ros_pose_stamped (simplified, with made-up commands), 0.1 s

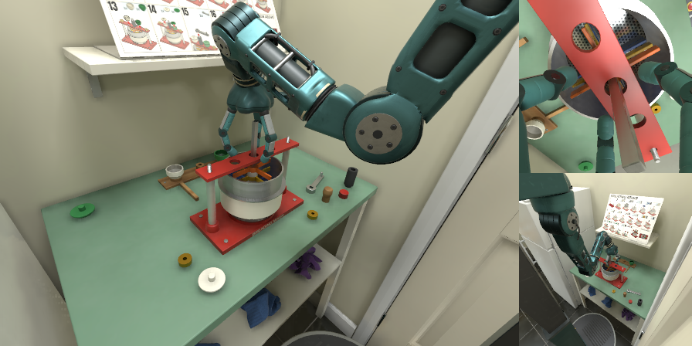R 422 85 982, -7 -1 -100, -65 76 4, 65, tips 0 -39 152, 38 22 155, -34 20 153. Base. Camera 1 360 1237, 68 -50 -53, -55 -83 6
pose: {position: {x: 0.4216, y: 0.0849, z: 0.9825}, orientation: {x: 0.344, y: -0.938, z: -0.009, w: 0.034}}
gripper: {position: 0.0647}
thumb: {thumb_x: 0.0000, thumb_y: -0.0388, thumb_z: 0.1518}
index: {index_x: 0.0381, index_y: 0.0220, index_z: 0.1554}
middle: {middle_x: -0.0339, middle_y: 0.0196, middle_z: 0.1528}
base: {forward: 0.0000, left: 0.0000, turn_left: 0.000}

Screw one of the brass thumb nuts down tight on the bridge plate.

pose: {position: {x: 0.4216, y: 0.0848, z: 1.0134}, orientation: {x: 0.405, y: -0.914, z: -0.007, w: 0.035}}
gripper: {position: 0.0741}
thumb: {thumb_x: 0.0000, thumb_y: -0.0455, thumb_z: 0.1526}
index: {index_x: 0.0401, index_y: 0.0230, index_z: 0.1533}
middle: {middle_x: -0.0382, middle_y: 0.0220, middle_z: 0.1527}
